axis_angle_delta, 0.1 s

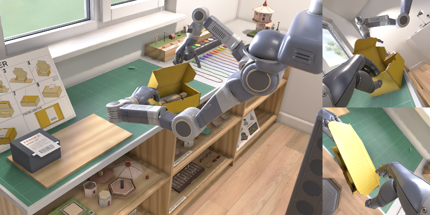R 551 -152 920, -43 -2 -90, 86 28 -42, 83, tips 15 -2 124, 22 96 126, 4 96 125, -13 96 122, -27 97 106. L 562 65 825, 6 -75 -66, -3 66 -75, 15, tips 15 -31 125, 21 -62 125, 3 -62 124, -13 -62 121, -28 -65 109. Base. Camera -250 1116 1572, 51 -70 -50, -78 -62 6

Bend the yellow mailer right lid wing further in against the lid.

right position: 0.9 -1.5 -0.3; rotation: 0.90 -0.43 -0.01 2.4; gripper: 8.1; thumb: 0.0 0.3 0.0; index: 0.0 -0.2 0.0; middle: 0.0 -0.1 0.0; ring: 0.0 -0.2 -0.1; little: 0.0 -0.2 0.1
left position: -0.3 -0.1 -1.5; rotation: 0.71 0.71 0.03 2.2; gripper: 0.0; thumb: 0.0 0.0 0.0; index: 0.0 0.2 0.0; middle: 0.1 2.0 -0.9; ring: 0.0 0.0 0.0; little: 0.0 0.0 0.0
